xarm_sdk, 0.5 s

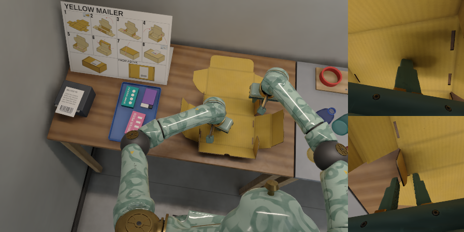R 629 -96 72, 12 0 -99, -2 100 0, 26. L 510 40 16, 8 -23 -97, 39 90 -18, 0. Base. Camera 87 168 1179, 36 5 -93, 15 -99 1
right.set_servo_cartesian([628.9, -95.9, 71.7, -179.9, 7.0, -179.1])
right.set_gripper_position(197)
left.set_servo_cartesian([510.2, 40.4, 16.3, -169.5, 8.9, 158.6])
left.set_gripper_position(0)
base.move(0.0, 0.0, 0.0)

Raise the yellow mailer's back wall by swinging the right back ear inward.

right.set_servo_cartesian([632.5, -95.4, 52.4, -180.1, 7.6, -178.9])
right.set_gripper_position(0)
left.set_servo_cartesian([507.9, 41.1, 8.7, -169.5, 8.5, 158.6])
